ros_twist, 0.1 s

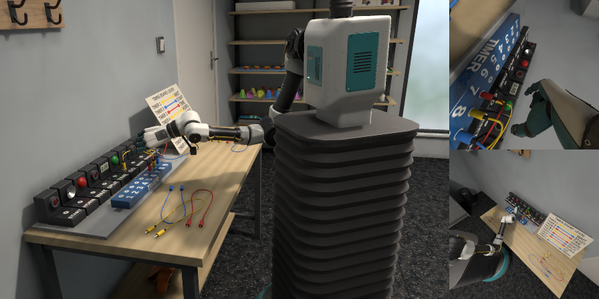R 580 -390 857, 56 -69 -45, 78 62 2, 49, tips 15 5 125, 15 94 126, 7 43 74, -10 40 66, -21 39 60. Base. Camera 614 937 1307, -25 -91 -34, -96 27 -3

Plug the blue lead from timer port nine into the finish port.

twist: {linear: {x: -0.113, y: -0.126, z: -0.027}, angular: {x: 0.39, y: 0.00, z: -0.53}}
gripper: {position: 0.036}
thumb: {thumb_x: 0.003, thumb_y: 0.054, thumb_z: 0.002}
index: {index_x: 0.000, index_y: -0.033, index_z: 0.002}
middle: {middle_x: 0.000, middle_y: 0.000, middle_z: 0.000}
ring: {ring_x: 0.000, ring_y: 0.000, ring_z: 0.000}
little: {little_x: 0.000, little_y: 0.000, little_z: 0.000}
cmd_vel: {linear: {x: 0.000, y: 0.000}, angular: {z: 0.00}}
